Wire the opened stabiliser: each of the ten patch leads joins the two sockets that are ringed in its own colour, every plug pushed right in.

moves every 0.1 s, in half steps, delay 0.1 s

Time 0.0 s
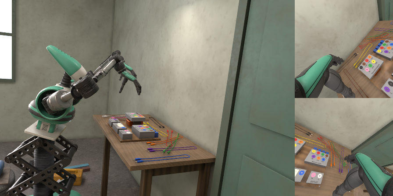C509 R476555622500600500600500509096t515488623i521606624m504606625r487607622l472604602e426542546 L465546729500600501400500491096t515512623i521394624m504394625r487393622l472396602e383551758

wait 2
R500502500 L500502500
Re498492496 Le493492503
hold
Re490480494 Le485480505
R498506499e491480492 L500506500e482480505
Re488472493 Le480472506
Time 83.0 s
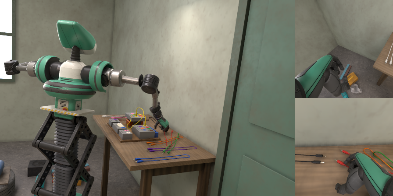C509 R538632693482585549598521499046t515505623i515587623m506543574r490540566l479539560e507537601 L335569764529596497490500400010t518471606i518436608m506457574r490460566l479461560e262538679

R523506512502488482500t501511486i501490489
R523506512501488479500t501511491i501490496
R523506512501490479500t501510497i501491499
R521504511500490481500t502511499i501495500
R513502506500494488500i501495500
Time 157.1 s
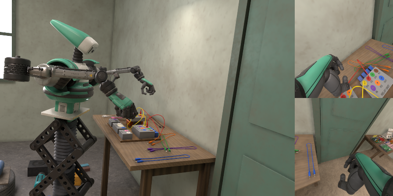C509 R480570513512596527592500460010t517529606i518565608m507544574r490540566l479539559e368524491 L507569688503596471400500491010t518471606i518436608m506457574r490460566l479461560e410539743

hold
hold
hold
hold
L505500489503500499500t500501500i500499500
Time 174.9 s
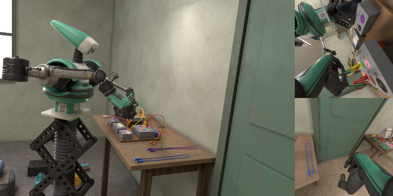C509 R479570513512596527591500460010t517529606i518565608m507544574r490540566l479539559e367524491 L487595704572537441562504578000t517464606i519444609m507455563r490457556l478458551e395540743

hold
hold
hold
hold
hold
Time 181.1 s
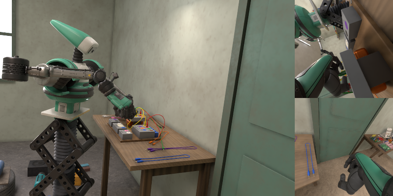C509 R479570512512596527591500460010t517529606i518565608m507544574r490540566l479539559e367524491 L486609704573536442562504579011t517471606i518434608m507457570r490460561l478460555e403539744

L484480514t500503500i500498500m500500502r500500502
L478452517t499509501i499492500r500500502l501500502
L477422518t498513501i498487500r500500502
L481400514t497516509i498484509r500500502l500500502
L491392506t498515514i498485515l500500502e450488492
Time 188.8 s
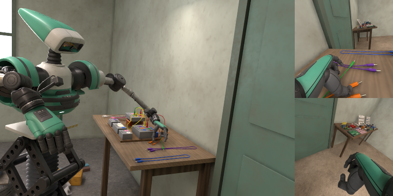C509 R443570408519596523576500435010t517529606i518565608m507544574r490540566l479539559e330524419 L530629619490585449417522552046t515495623i515411624m507457574r490460566l478461560e453545643

L500514500
L501506498
L509500494
L520500487t499500500
L527500484
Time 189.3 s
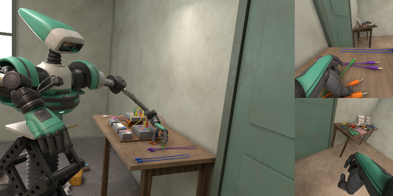C509 R443570408519596523576500435010t517529606i518565608m507544574r490540566l479539559e330524419 L531632619490585449417522552047t515495623i515411624m507457574r490460566l478461560e454548641

L527500484
L525500483t499500500
L524500484
L515500488t497500500
L505498496500498500500t499499498i500503496
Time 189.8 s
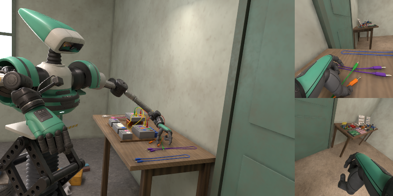C509 R443570408519596523576500435010t517529606i518565608m507544574r490540566l479539559e330524419 L538632615490585449417521552047t515495623i515411624m507457574r490460566l478461560e457553638

L490500501503494507500t500495492i500508487
L479504503506488513500t502489484i501511485
L473506505511486516500t502488486i502510489
L475504503511486516500t502489491i502510496
L475504503510486518500t501490497i501509499
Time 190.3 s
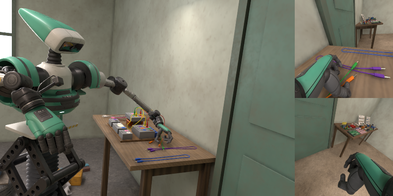C509 R443570408519596523576500435010t517529606i518565608m507544574r490540566l479539559e330524419 L535633615487586452413513547030t516485609i516423609m507457574r490460566l478461560e455548641

L476506504508488517500t501489499i500505500
L486504503505492510500i501505500
Lt500502500i501503499
Lt500496497i502511495m500500498r500499498l501500498
Lt500501500i500502500m499500500r500499500l501500500
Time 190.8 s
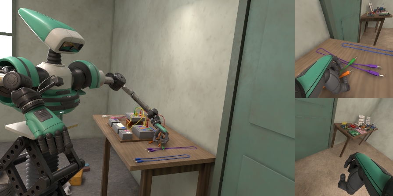C509 R443570408519596523576500435010t517529606i518565608m507544574r490540566l479539559e330524419 L530634616481587455408500540012t517472606i518434608m507457574r490460566l478461560e453543643

Lt500498501
Lt501497500i500502501m500500501r500501500l500501500
Lt500499501i499498501r500501500l500501500
hold
L498500499502498501500l500500501
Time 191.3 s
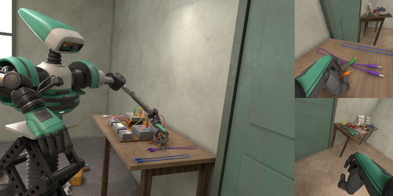C509 R443570408519596523576500435010t517529606i518565608m507544574r490540566l479539559e330524419 L530634616481587455408501540007t517470606i518438607m506457574r490460566l479461559e453543643

L500504500508492498500t500501500i500499500
L502508501515484495500
L501510498519478493500
L501510498519478493500
L500512500512488496500
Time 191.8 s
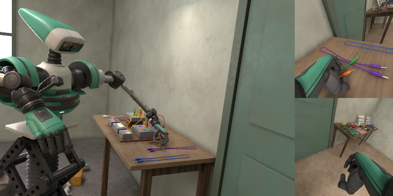C509 R443570408519596523576500435010t517529606i518565608m507544574r490540566l479539559e330524419 L531636616488591462405500530010t517471606i518435608m506457574r490460566l479461560e451539644

L500514500506496499500
L500514500
L500510500
hold
hold
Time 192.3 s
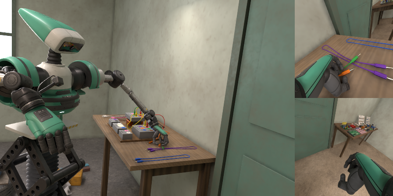C509 R443570408519596523576500435010t517529606i518565608m507544574r490540566l479539559e330524419 L531639616491594466403500525010t517471606i518436607m506457574r490460566l479461560e451539645

hold
Lt500495500i500504501
hold
Li500504501
Lt500498500i500500501
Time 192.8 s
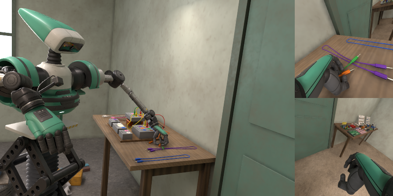C509 R443570408519596523576500435010t517529606i518565608m507544574r490540566l479539559e330524419 L532639616492594466403500525005t517467607i518438608m506457574r490460566l479461560e451539645

Li500499500
Lt500498500
Lt500498500
Lt500497500
hold
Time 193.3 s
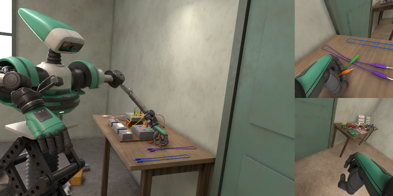C509 R443570408519596523576500435010t517529606i518565608m507544574r490540566l479539559e330524419 L531639616492594466403500525003t517465607i518437607m506457574r490460566l479461560e451539645

hold
hold
Lt500499500
hold
Lt500499500
hold
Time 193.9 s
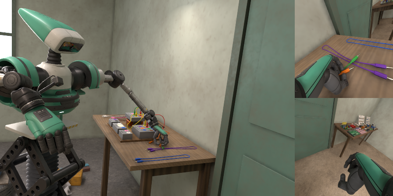C509 R443570408519596523576500435010t517529606i518565608m507544574r490540566l479539559e330524419 L531639616492594466403500525000t517462607i518437607m506457574r490460566l479461560e451539645

Lt500499500
Lt501498497i501504498r500499500l500500499
Lt502489492i502513494m500500498r500499498l500500498
Lt503481486i504520488m500500497r500500497l501500497
Lt503479485i504521487m500500497r500500497
Lm500500497r500500497l501499497
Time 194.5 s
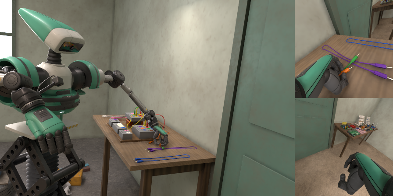C509 R443570408519596523576500435010t517529606i518565608m507544574r490540566l479539559e330524419 L531639616491594466403500525000t518461605i518440606m506457571r490460564l479461557e451539645

Lm500500497r500500497
Lt503479484m500500497r500500497l501499498
Lt503478484i504521487m500500497r500500497l500500498
hold
L500502500m500500497r500499497l500500498
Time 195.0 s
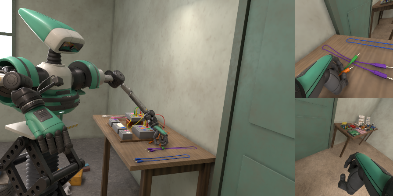C509 R443570408519596523576500435010t517529606i518565608m507544574r490540566l479539559e330524419 L531639616491594466403500525000t518461606i519440606m506457567r490460559l479460554e451539645

hold
hold
Lt503480485i504520488r499500500
Lt501492494i502510495m500500504r500501502l500500503
Lt499507500i499497500m500499507r500501506l500501503
Lt499512500i499492501m500499508l500501506
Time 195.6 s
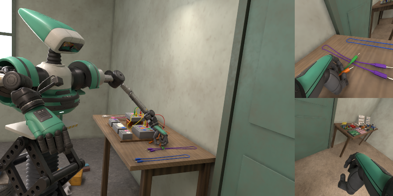C509 R443570408519596523576500435010t517529606i518565608m507544574r490540566l479539559e330524419 L531639616491594466403500525000t518461606i519440606m507457565r490459558l479460553e451539645

Lt499514501i498491502m500500506
Lt499509501i498491502r500500502
Lt500503501i498492503r500500502l500500502
Li498493503r500500502
L503498499t500499500
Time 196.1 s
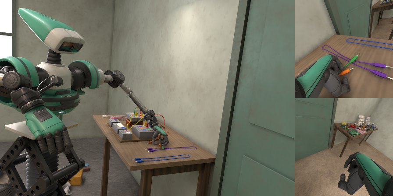C509 R443570408519596523576500435010t517529606i518565608m507544574r490540566l479539559e330524419 L531639616491594466403500525015t517475606i517433606m507457574r490460564l478461559e450539645

L503494499r500500501
L503484499t500498500i500500501
L501472498t500494498i501507498m500500499l501499499
L500470500t500498500i500503499m499500500l501500500
Lt500499499i500503499
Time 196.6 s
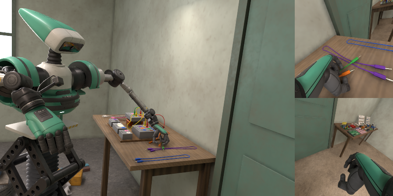C509 R443570408519596523576500435010t517529606i518565608m507544574r490540566l479539559e330524419 L531636616491594466403500525013t517472606i517432608m507457574r490460566l479461560e450537645

Lt501491497i502509496m500500498r500499498l500500498
Lt500502500i500502500m500500501r500500501l499500500
Lt500499500i500503500m500500501r499500500l500499500
L499502502494500501500t500505502i499496502r500500501l500500501
L496508502486500503500
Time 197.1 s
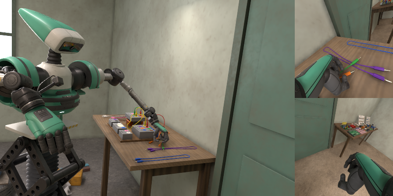C509 R443570408519596523576500435010t517529606i518565608m507544574r490540566l479539559e330524419 L531634616491594466403500525007t517469605i518437607m506457574r490460566l478461559e449535645

L495512504482500505500
L497514505481500504500
L498514506485500502500
L499518502492500502500
L498516499
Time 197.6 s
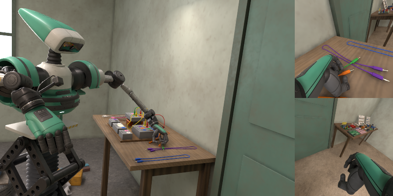C509 R443570408519596523576500435010t517529606i518565608m507544574r490540566l479539559e330524419 L530637616488588454403500525010t518471606i518435607m506457574r490460566l478461559e451540644

L498512499
hold
L500502500i500500501
Lt500497500i500502501
Lt500495500i500504500
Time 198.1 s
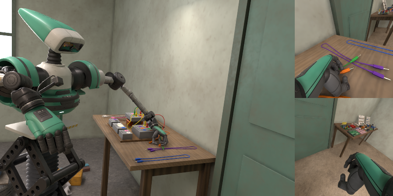C509 R443570408519596523576500435010t517529606i518565608m507544574r490540566l479539559e330524419 L530639616488587453403500525010t518471606i518435607m506457574r490460566l478461559e452542644

Li501505500
Li501505500
Li501505500
Lt500499500i500505500
Lt500498500i500505500
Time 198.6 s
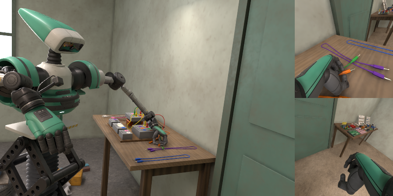C509 R443570408519596523576500435010t517529606i518565608m507544574r490540566l479539559e330524419 L530639616488587453403500525002t518466606i519441608m506457574r490460566l478461559e452542644

Lt500501500i499500500
Lt501492495i502509495m500500499r500500499l500500499
Lt502482489i504518488m500500497r500500497l501500497
Lt503476484i505523483
Lm500500497r500500497l501499497
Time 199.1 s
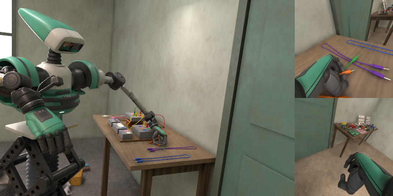C509 R443570408519596523576500435010t517529606i518565608m507544574r490540566l479539559e330524419 L530639616488587453403500525000t517464605i519443607m506457572r491460564l479461558e452542644

Li505522484m500500497r500500497l501500498
Lt504477485m500500497l500500498
Li505523483m500500497r499500497l500500498
hold
Lt504476484m500500497r500499497l500499498
hold
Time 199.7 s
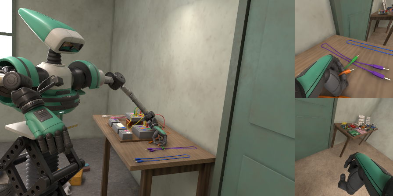C509 R443570408519596523576500435010t517529606i518565608m507544574r490540566l479539559e330524419 L530639616488587453403500525000t517463606i519443608m506457567r490460559l479460554e452542644

Lt504476483m500500497r500499498l500499498
hold
Lm500499498r499499499l500499499
hold
hold
Lm500499500r500498499
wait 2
L501490503501500498500
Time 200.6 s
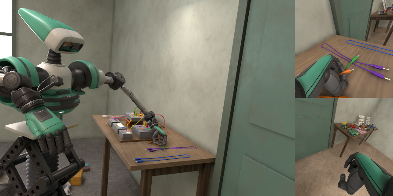C509 R443570408519596523576500435010t517529606i518565608m507544574r490540566l479539559e330524419 L530639616488587453403500525000t517463606i519443608m506455563r490457556l478458551e452542644

L502474504502498497500
L509454513509492489500
L515438521517488480500
L525428532530484472500e459442519
L531424541537480467500e452452519
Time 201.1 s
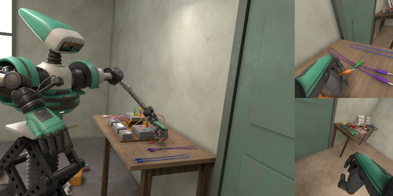C509 R443570408519596522576500435010t517529606i518565608m507544574r490540566l479539559e330524419 L533629620500592461402508519000t517463606i519443608m506455563r490457556l478458551e448534646

L536420549541476465500e452460517
L538420552543476466500e459468512
L540418553545476470500e470472507
L537418557547474475500
L531420560546472479500
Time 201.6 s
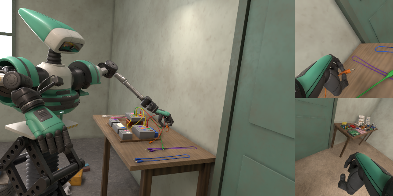C509 R443570408519596522576500435010t517529606i518565608m507544574r490540566l479539559e330524419 L544608635532595502405531507000t517463606i519443608m506455563r490457556l478458551e437524649

L524422563545470486500
L521422568545468493500
L514426571543466499500
L505432574540462504500
L496438578538460507500
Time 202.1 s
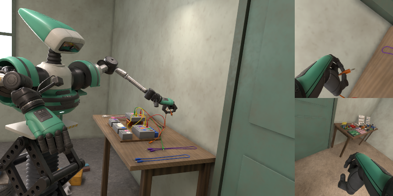C509 R443570408519596523576500435010t517529606i518565608m507544574r490540566l479539559e330524419 L549588654531582547408538495000t517463606i519443608m506455563r490457556l478458551e438517648

L484452582534458514500
L471464583530458519500
L457476586527456522500
L449482588523454524500
L444488588519452526500i506524481
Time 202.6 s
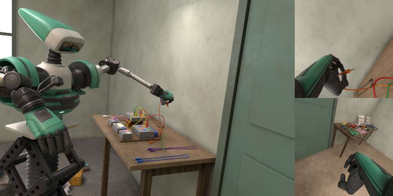C509 R443570408519596523576500435010t517529606i518565608m507544574r490540566l479539559e330524419 L540577677496568574409529469000t517463606i519443608m506455563r490457556l478458551e441518647

L441494581515452528500
L432502570512450529500
L423512555512450529500
L413522540511450528500
L407532531508452529500
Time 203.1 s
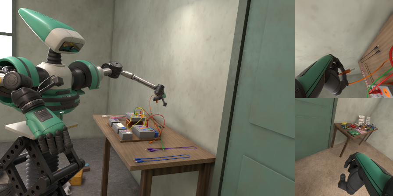C509 R443570408519596523576500435010t517529606i518565608m507544574r490540566l479539559e330524419 L520576694449552568425513435000t518463606i518443608m506455563r490457556l478458551e446523646

L412540523506456525500
L423546517503464521500
L442546513503474514500
L459544509504484509500
L479534503502492504500
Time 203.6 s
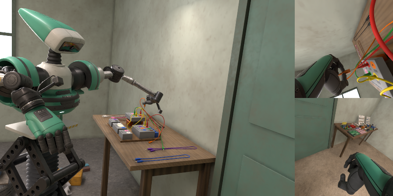C509 R443570408519596523576500435010t517529606i518565608m507544574r490540566l479539559e330524419 L500587698421538549448504414000t518463606i518443608m506455563r490457556l478458551e449530645

L493524500
L500512500
hold
hold
hold
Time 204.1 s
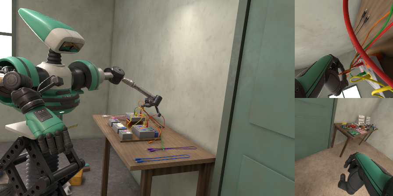C509 R443570408519596523576500435010t517529606i518565608m507544574r490540566l479539559e330524419 L498591698420537548450504413000t518463606i518443608m506455563r490457556l478458551e450533645

hold
hold
hold
hold
hold
hold
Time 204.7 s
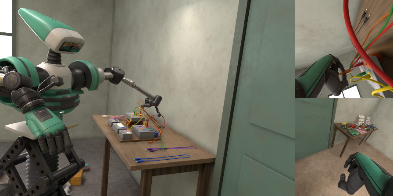C509 R443570408519596523576500435010t517529606i518565608m507544574r490540566l479539559e330524419 L498591698420537548450504413000t518463606i518443608m506455563r490457556l478458551e450533645

L500514500
L500530500
L499538497502500501500
L499536497
L499530497
L500522500
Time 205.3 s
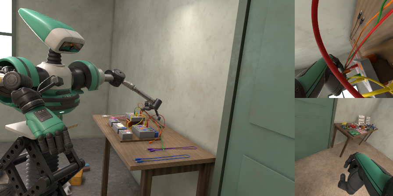C509 R443570408519596523576500435010t517529606i518565608m507544574r490540566l479539559e330524419 L498598698420536548450504413000t518463606i518443608m506455563r490457556l478458551e451537644

hold
L500504500
hold
hold
hold
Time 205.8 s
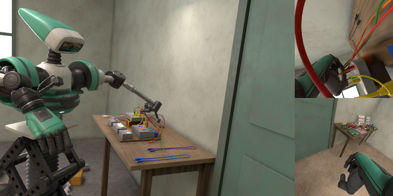C509 R443570408519596523576500435010t517529606i518565608m507544574r490540566l479539559e330524419 L498601698420536548450504413000t517463606i518443608m506455563r490457556l478458551e452539644

hold
hold
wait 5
L500502500498500503500
L500504500497500505500
L500506500
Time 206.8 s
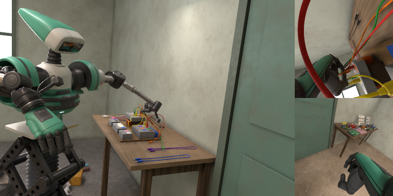C509 R443570408519596523576500435010t517529606i518565608m507544574r490540566l479539559e330524419 L498601698420536548450504413000t518463606i518443608m506455563r490457556l478458551e452540644

L500508500
L500508500
L500506500
hold
hold
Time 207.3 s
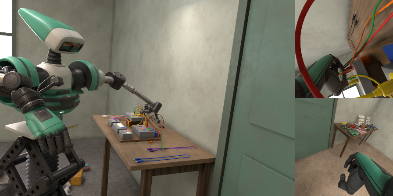C509 R443570408519596523576500435010t517529606i518565608m507544574r490540566l479539559e330524419 L498602698419535547450502413000t518463606i518443608m506455563r490457556l478458551e453541643

hold
L498508499
L498516496
L498520496
L499524497
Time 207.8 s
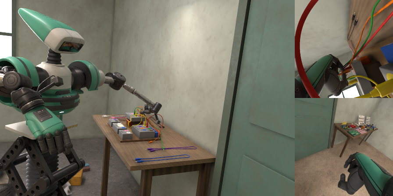C509 R443570408519596523576500435010t517529606i518565608m507544574r490540566l479539559e330524419 L498604698419535547450503413000t518463605i518443609m506455563r490457556l478458551e453542643

L499524497
L498526496
L498532496
L498536496
L499540497
